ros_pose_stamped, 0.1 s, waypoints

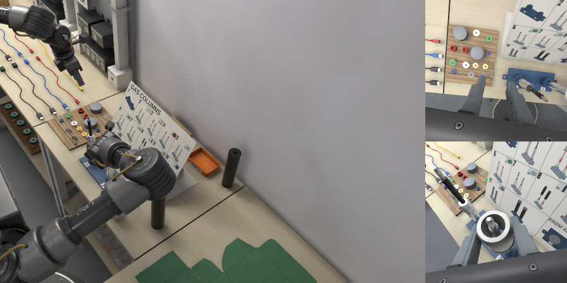R 473 116 218, 38 66 -64, 87 -50 0, 43. L 485 370 331, 26 0 -97, 0 -100 0, 32. Camera 117 -787 1255, 48 51 -72, 80 -58 13
right_pose: {position: {x: 0.4725, y: 0.1165, z: 0.2176}, orientation: {x: -0.784, y: -0.454, z: -0.367, w: 0.212}}
right_gripper: {position: 0.0426}
left_pose: {position: {x: 0.4847, y: 0.3700, z: 0.3315}, orientation: {x: 0.991, y: 0.000, z: 0.131, w: 0.001}}
left_gripper: {position: 0.0317}

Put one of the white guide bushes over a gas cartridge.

right_pose: {position: {x: 0.4724, y: 0.1164, z: 0.2076}, orientation: {x: -0.784, y: -0.454, z: -0.366, w: 0.212}}
right_gripper: {position: 0.0330}
left_pose: {position: {x: 0.4848, y: 0.3697, z: 0.3314}, orientation: {x: 0.991, y: 0.005, z: 0.134, w: 0.001}}
